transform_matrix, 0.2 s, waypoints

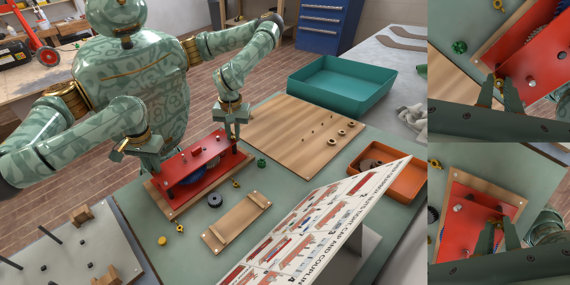R 372 -136 99, 0 0 -100, -81 -59 0, 17. L 443 133 99, 0 0 -100, -83 -55 0, 17. Base. Camera 878 -236 585, -63 41 -66, 63 77 -12
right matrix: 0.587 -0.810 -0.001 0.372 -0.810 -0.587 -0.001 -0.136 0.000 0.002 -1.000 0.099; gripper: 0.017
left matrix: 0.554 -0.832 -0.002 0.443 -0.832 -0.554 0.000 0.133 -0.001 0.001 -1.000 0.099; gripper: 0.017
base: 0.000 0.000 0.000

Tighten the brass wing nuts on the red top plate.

right matrix: 0.580 -0.814 -0.002 0.371 -0.814 -0.580 -0.001 -0.136 0.000 0.002 -1.000 0.099; gripper: 0.036
left matrix: 0.547 -0.837 -0.002 0.443 -0.837 -0.547 0.000 0.133 -0.001 0.002 -1.000 0.099; gripper: 0.036
